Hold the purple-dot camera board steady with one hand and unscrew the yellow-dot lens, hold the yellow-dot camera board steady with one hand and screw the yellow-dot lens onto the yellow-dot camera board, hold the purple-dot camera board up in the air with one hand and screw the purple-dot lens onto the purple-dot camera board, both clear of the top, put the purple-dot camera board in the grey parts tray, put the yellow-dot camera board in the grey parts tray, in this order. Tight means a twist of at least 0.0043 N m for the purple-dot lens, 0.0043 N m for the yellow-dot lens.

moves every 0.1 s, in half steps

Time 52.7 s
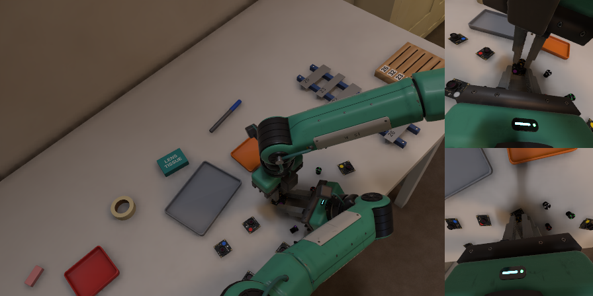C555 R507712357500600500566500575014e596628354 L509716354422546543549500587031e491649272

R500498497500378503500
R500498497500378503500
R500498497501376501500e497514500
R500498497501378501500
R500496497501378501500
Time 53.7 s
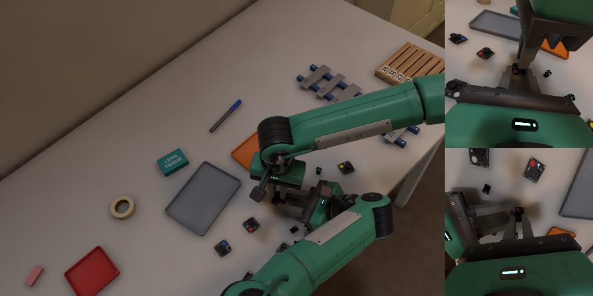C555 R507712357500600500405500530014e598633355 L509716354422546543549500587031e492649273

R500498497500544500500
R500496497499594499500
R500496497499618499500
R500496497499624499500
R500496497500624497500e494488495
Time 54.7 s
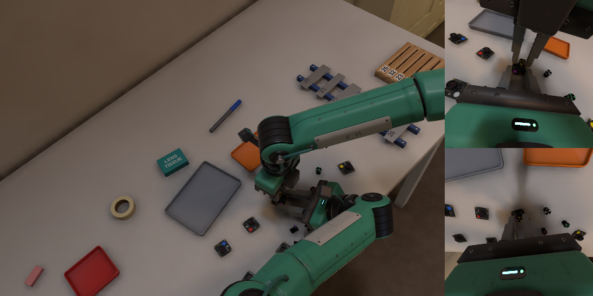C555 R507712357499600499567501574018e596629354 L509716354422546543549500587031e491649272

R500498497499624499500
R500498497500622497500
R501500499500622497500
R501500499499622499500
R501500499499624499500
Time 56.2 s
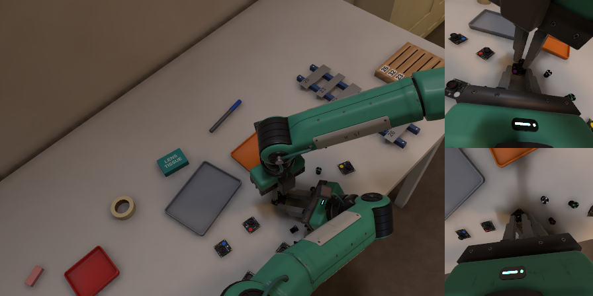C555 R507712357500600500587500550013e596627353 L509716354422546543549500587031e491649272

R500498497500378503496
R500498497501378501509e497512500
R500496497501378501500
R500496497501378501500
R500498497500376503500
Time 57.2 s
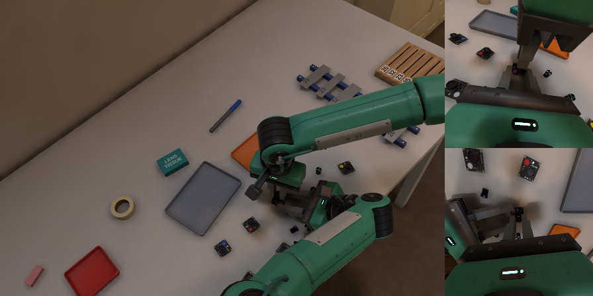C555 R507712357499600500409500541013e598633355 L509716354422545543549500587031e491649272

R500496497500472500500
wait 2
R500498497
hold
R500496497500524500510
R500496497500570500504
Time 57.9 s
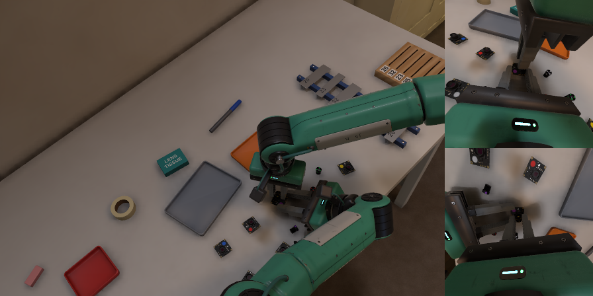C555 R507712357500600500406500535023e598634355 L509716354422546543549500587031e491649272

R500496497500604500497
R501498499499614499500e493490496
R501496499499616499500
R500496497500616497497
R500500497500616497500
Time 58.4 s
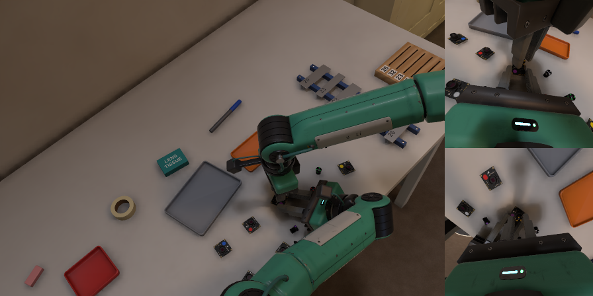C555 R507711357500600500478500598019e597631354 L509716354422546543549500587031e491649272

R500498497499618499500
R500498497500618500500
R501498499501616499500e491490495
R501498499500616497500
R500498497499618499500
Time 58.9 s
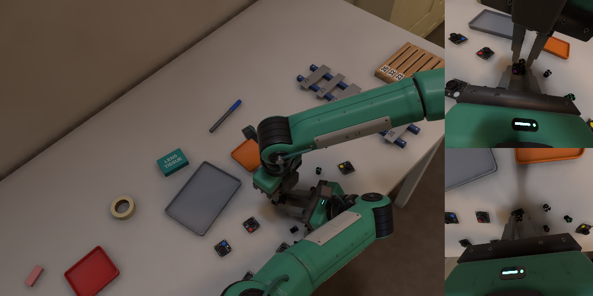C555 R507711357500600500575500566017e596628354 L509716354422546543549500587031e491649273

R500500497499616499500e490488494
R500500497499616499500
R501498499501592499500
R500498497501548499500
R500498497500486500497
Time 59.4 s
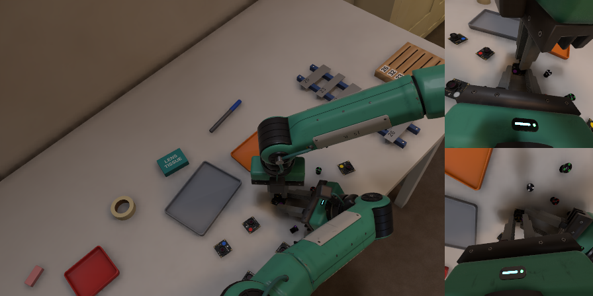C555 R507712357500600500599500489017e595624353 L509716354422546543549500587031e491649272

R500498497500430500496
R501498499501396501500
R500498497501384501497
R500498497500384503500
R500498497500384503496e499514501
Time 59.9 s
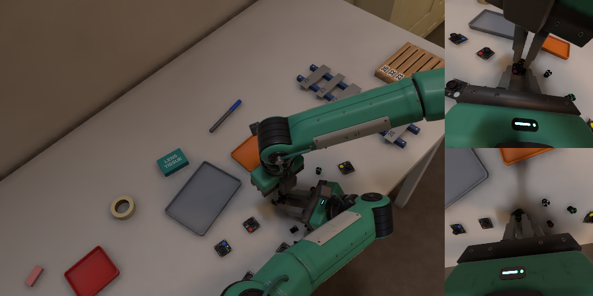C555 R507712357500600500574500567013e596628354 L509716354422546543548500587031e491649272

R500498497501382501509
R500498497501384501500
R500498497500384503500
R500498497500384503500
R500498497501384501500
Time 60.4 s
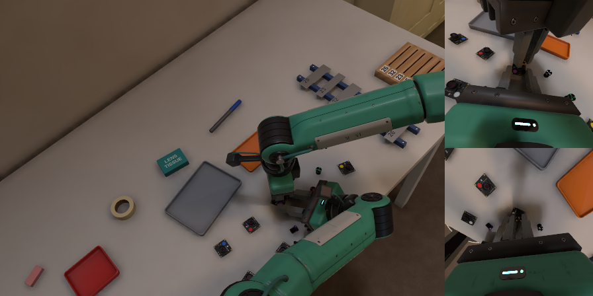C555 R507712357499600500478500597013e597631355 L509716354422546543549500587031e491649272

R500498497501384501500e493510499
R500498497501384501500
R500498497501384501500
R500498497500408500500
R500498497500454500500
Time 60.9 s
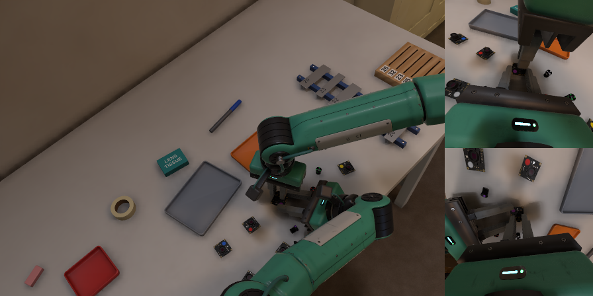C555 R507712357500600500408499540013e598634355 L509716354422546543548500587031e491649272

R500498497500512500510
R500496497500570500504
R500496497499604499500
R500496497499616499500e493492496
R500496497499616499500
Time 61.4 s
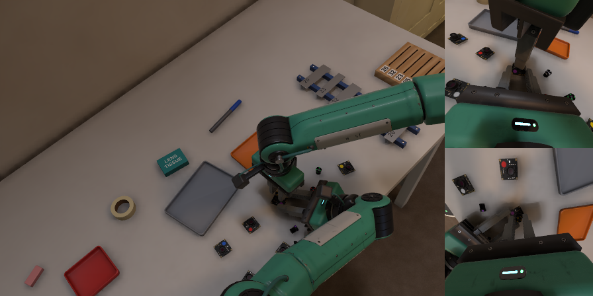C555 R507712357500600499441500581017e597632355 L509716354422546543549500587031e491649272

R500496497500616500500
R500498497500618500500
R501498499500618497500e487488494
R501498499499616499500
R500498497499614499500
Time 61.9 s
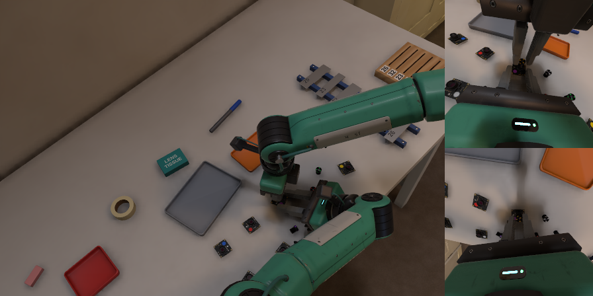C555 R507711357499600500541501591017e596629354 L509716354422546543549500587031e491649273

R501500499499616499500
R500500497500616497500
R500500497500616497500
R500498497500616497500e488486492
R501498499500592500500
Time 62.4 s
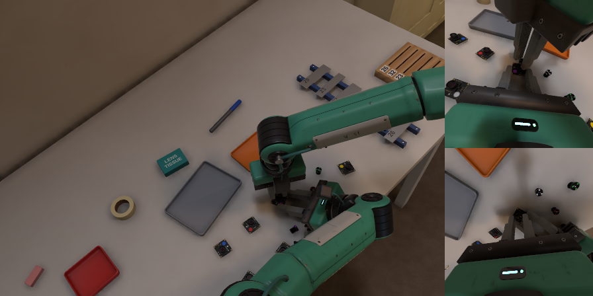C555 R507712357500600499600500509017e595626353 L509716354422546543549500587031e491649272

R500498497500546500500
R500498497500488500497
R500498497500430500496
R501498499501396501500
R501498499501384501497
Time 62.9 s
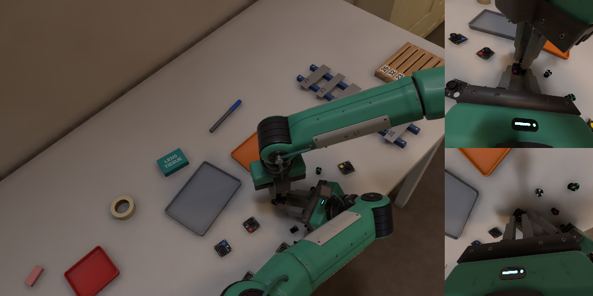C555 R507712357500600499595501531014e596627353 L509716354422546543549500587031e491649272

R500498497501384501500
R500498497501384501496e500510500
R500498497500384503509
R500498497500382503500
R499498499501384501500
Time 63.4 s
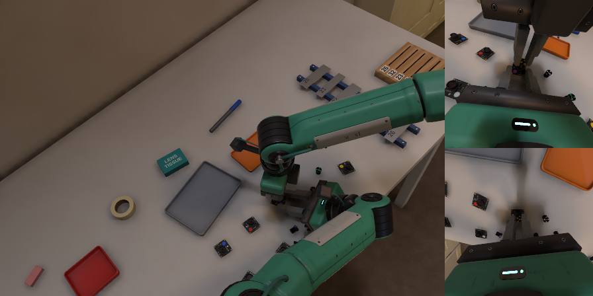C555 R507712357500600499520501598013e597630354 L509716354422546543549500587031e491649272

R500498497501384501500
R500498497500384503500
R500498497500384503500e497510500
R500498497501384501500
R500498497501384501500
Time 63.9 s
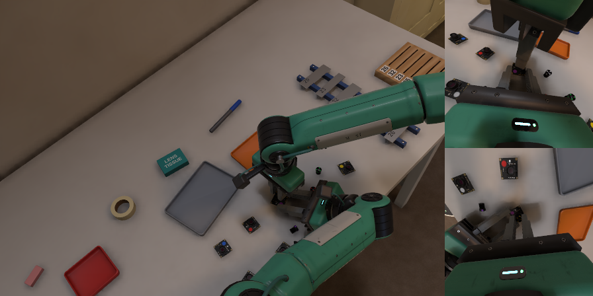C555 R507712357499600500432500573013e597632355 L509716354422546543549500587031e491649272

R500498497501408501500
R500498497500454500500
hold
hold
R500498497500500500510
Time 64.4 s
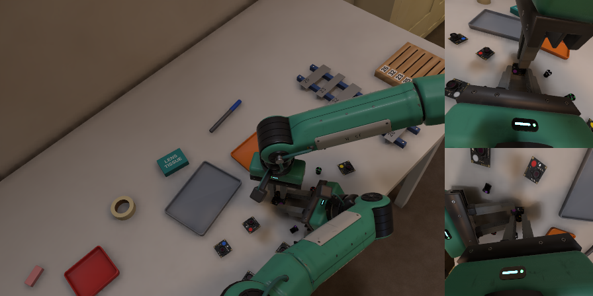C555 R507712357500600500404500529013e597634355 L509716354422546543549500587031e491649272

R500498497500500500504
hold
hold
R500498497500508500504
R500496497498544493500
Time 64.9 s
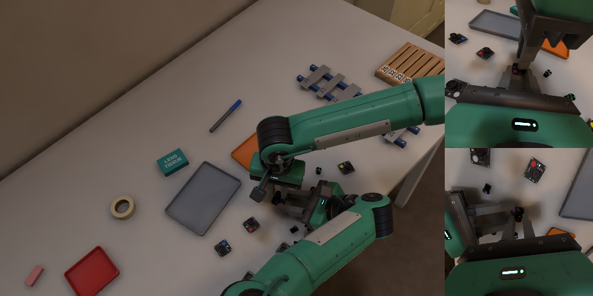C555 R507712357500600500405500531021e597634355 L509716354422546543549500587031e491649272

R499496499499584486500
R499496499502606480500
R500498497503610479500e458494478
R500500497506610478500
R499500499510608477500
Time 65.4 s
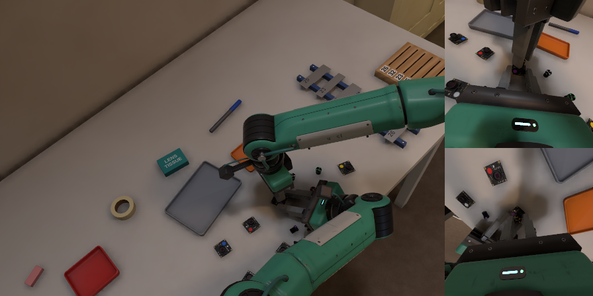C555 R507712357514599495465510593021e589632351 L509716354422546543549500587031e491649272

R499502499514608475500
R499500499516602476489
R500498497512564484500
R501498499505524494500
hold
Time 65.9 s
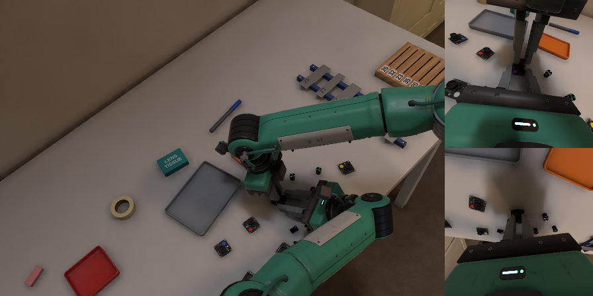C555 R506712357524597491533501594013e582633346 L509716354422546543549500587031e491649272

R501498499500496500500
R501498499500478500497
R500498497501458501500
R501498496501448501500
R503498497500448500500
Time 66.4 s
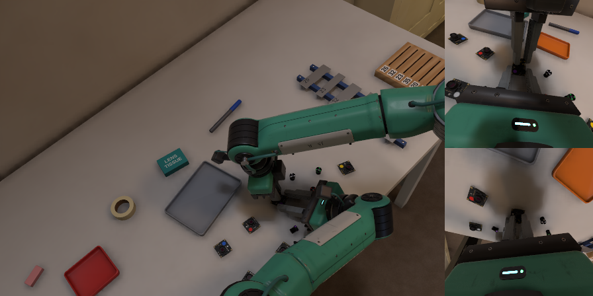C555 R506712357525597498509500600013e581632346 L509716354422546543549500587031e491649272

R503498497500448500500
R501498499501448501500
R501498499501448501500
R503498497500450500500
R503498497500450500500
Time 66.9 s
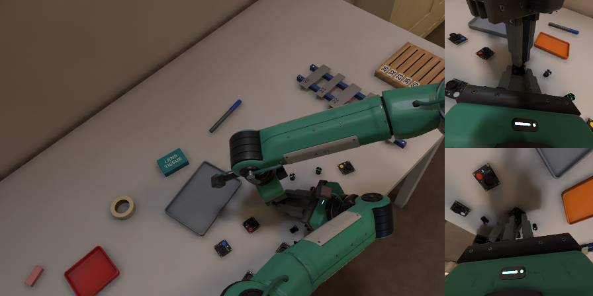C555 R506712357523597510462500593013e583631347 L509716354422546544549500587031e491649272

R501498499500448500500e504490501
R501498499500448500500
R501498499500450500500
R503500497500450500500
R503498497501448501500
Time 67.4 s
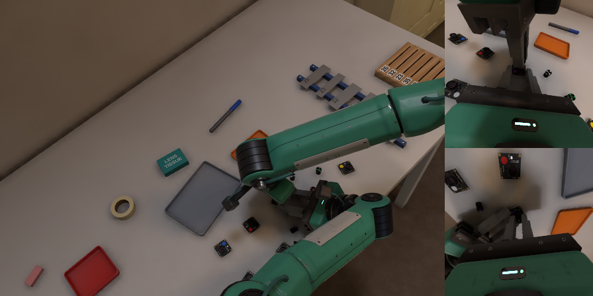C555 R507712357516597519425500566013e586628348 L509716354422546544549500587031e491649272

R503498497501448501500
R501498499500452500500
R501496499500470500500
R501494499
R500494497
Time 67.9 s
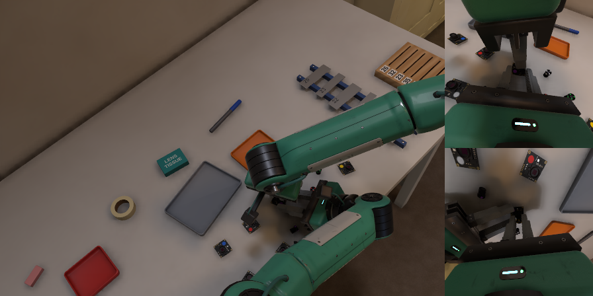C555 R507712357509597523407499538013e589626350 L509716354422546544549500587031e491649272

R500494497
R500494497
hold
hold
hold
L501498499500500500510
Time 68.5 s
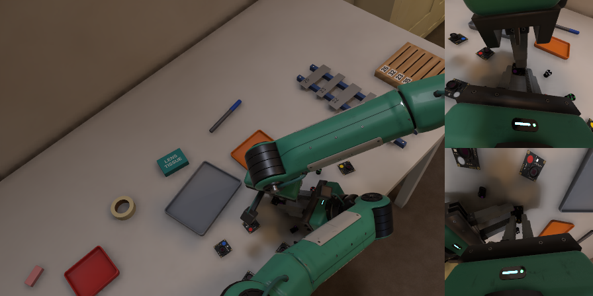C555 R507711357509597523408499538013e589626350 L509716354422546543549500587031e491649272

L501498499500500500509
hold
R501498499
R501494499
R501488499
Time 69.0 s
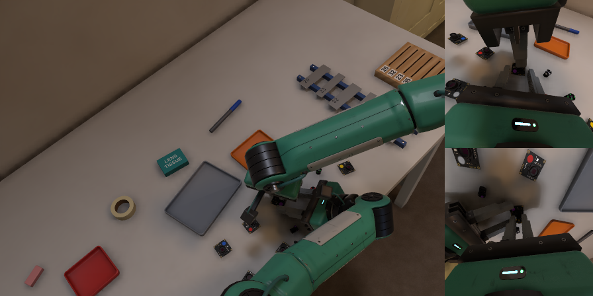C555 R507711357509597523408499538013e589626350 L509716354422546543549500587040e492649273

R500478497
R501470496496502502500
R501466496488506508500
R504466496474514514500
R508472494459522519500
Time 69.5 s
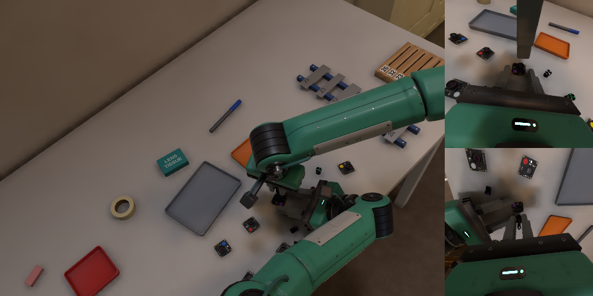C555 R507703356503599510411498545013e594624352 L509716354422546543549500587040e492649273

R509478492446528524500
R511482491438532528500
R511480491434534527500e568556526
R509478492435536525500e566560522 L500494497
R508474494438542525500e570564517 L498488496
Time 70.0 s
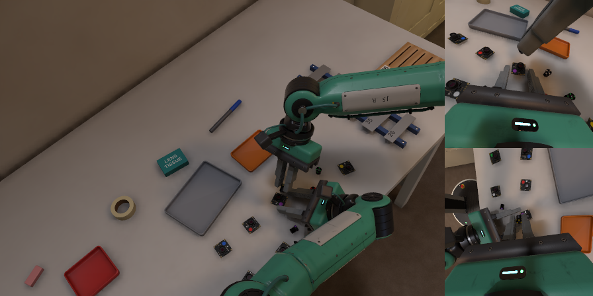C555 R510698354475588459427511568013e613637360 L509715354422546543549500587040e491649272

R508474497441548525500 L499476499
R508478499443550525500 L500470497
R507476504442552523500 L498462496496506499500
R509474505443552522500 L495462493488514495500
R510474506445554520500 L494468492480528490503
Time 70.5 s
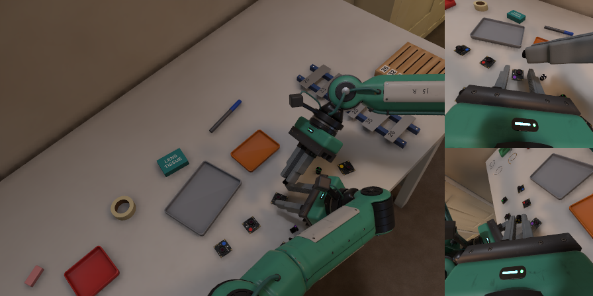C555 R512692356436552443458539582013e634652362 L508708354427550546555504584041e488643271

R510476509449556519500 L492474491472544486500
R511478512451560516500e581542487 L497482489466556484500
R512480513453562514500e577532486 L502488491464564484500e433456446
R515480516453564514500 L511490497466568484500e443464450
R517482520455564514500 L519490503472572483500e449468449
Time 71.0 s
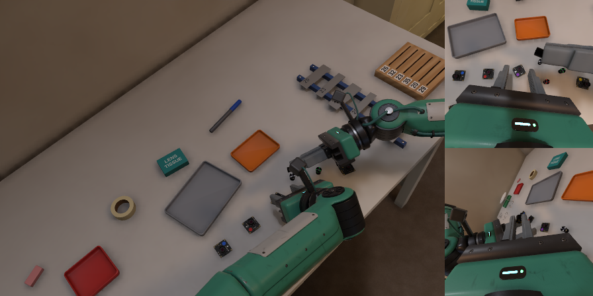C555 R516687360406521473495570571013e656662358 L509704353464574557590513541043e471631258

R520484523458566511500 L526494507478574483500
R523488523458568508500 L533498511482578484500
R524486524461566508500 L539496516489576485500
R525492523465564506500 L545498519495572485500e493508493
R527494524466562505500 L547500523499568483500e500520503
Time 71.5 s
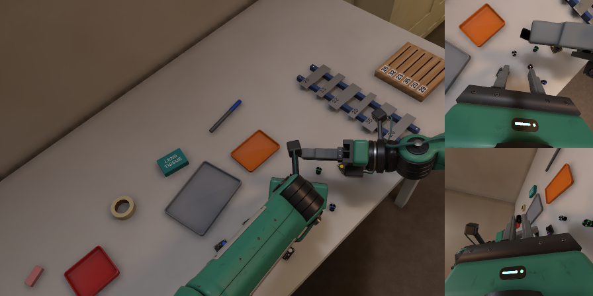C555 R521685366403512520520589540013e667665355 L518704356508582556598504481043e464629251

R530494524468562503500 L553500528503568484500
R531498522466562502500 L558502531509568484500e506600511
R535498523465564501500 L567504536514570481500e522630520
R541500523463566499500 L575506539519572479500e550634537
R550502523457566497500 L581506545523570477500
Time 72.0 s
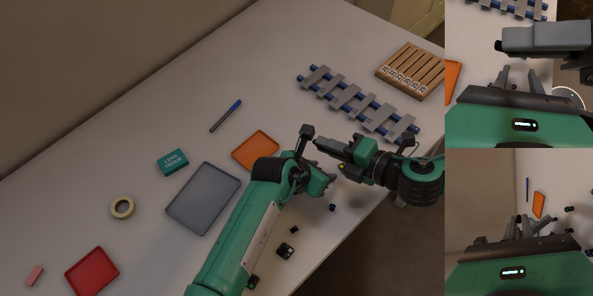C555 R532685373431528567528595490013e661669355 L536705367557571541563495423043e469652256

R555504522450562496500e455496511 L579504543523562477500
R556510521444552493500 L563504532522546482500
R555512517439542491500 L542502522516530488500
R550516510431528487500 L520500510508516494500
R547516507427514486500 L509498502504506498500
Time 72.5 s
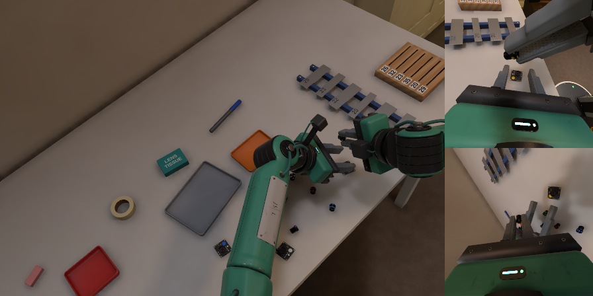C555 R546689378462570560522570432013e657665357 L548706374576559528535499406043e488667266

R544518502425502485500
R538516496424494483500
R534512492427490483500
R529510491432488483500
R522506490447488488500
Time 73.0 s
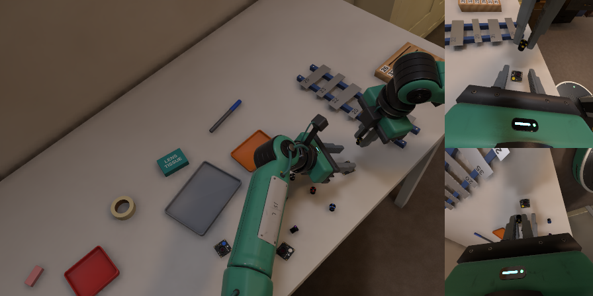C555 R555693378472596508532517407013e660661358 L548706374576559529536500407043e488667266

R514502494464492492500
R508500494483496495500
R503498497494498498500
hold
hold
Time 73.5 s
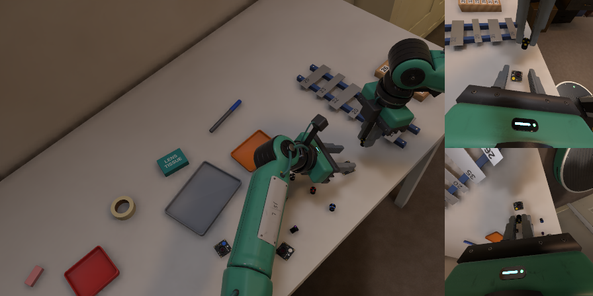C555 R557694378476597490536500407013e658662358 L548706374576559529536500407043e488667266

R496504496 L498510496
R490514494 L498522496
R484526491500502500500 L497534495
R480534490500504500500 L496536496500502500500
R481536488 L497530497
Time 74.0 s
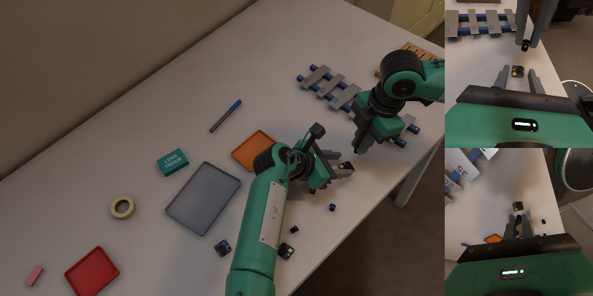C555 R553700376476597491535500406013e656664358 L547714374576559528535500406043e489670266

R482534490 L500518497
R488528492e490508499 L501512496
R490522494 L501508496
R496514496 L500502497
R497510495
